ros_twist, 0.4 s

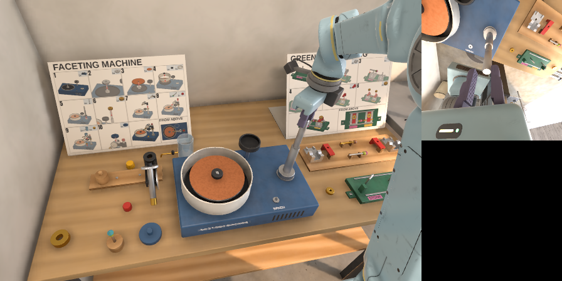R 1 -404 288, 1 -1 -100, -82 -57 0, 26. Base. Camera 344 29 690, -16 -69 -71, -98 19 4

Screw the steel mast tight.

twist: {linear: {x: -0.029, y: -0.019, z: 0.138}, angular: {x: -0.05, y: -0.32, z: 0.41}}
gripper: {position: 0.026}
cmd_vel: {linear: {x: 0.000, y: 0.000}, angular: {z: 0.000}}
